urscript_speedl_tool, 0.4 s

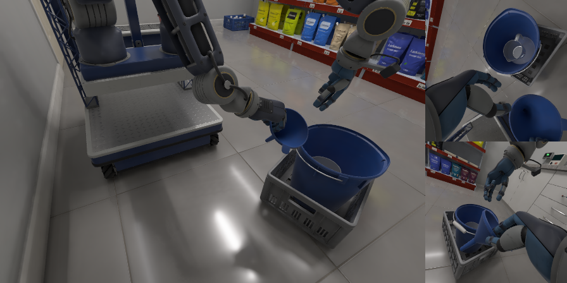R 167 309 451, 30 86 42, 95 -24 -19, 0, tips 13 32 104, 16 43 106, 3 43 105, -11 43 102. L 297 270 486, -54 83 -13, -60 -49 -63, 39, tips 12 -14 104, 20 -65 105, 5 -65 105, -9 -34 55. Camera 735, 2 65 76, 100 -3 0

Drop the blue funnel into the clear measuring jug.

speedl(in_tool([-0.002, 0.001, -0.002, 0.00, -0.01, -0.01]), a=5) # right
rq_move(255) # right
set_thumb([0.000, 0.000, 0.000]) # right
set_index([0.000, 0.000, 0.000]) # right
set_middle([0.000, 0.000, 0.000]) # right
set_ring([0.000, 0.000, 0.000]) # right
speedl(in_tool([0.003, 0.005, 0.014, -0.01, -0.04, 0.01]), a=5) # left
rq_move(133) # left
set_thumb([0.000, 0.000, 0.000]) # left
set_index([0.000, 0.000, 0.000]) # left
set_middle([0.000, 0.000, 0.000]) # left
set_ring([0.000, 0.000, 0.000]) # left
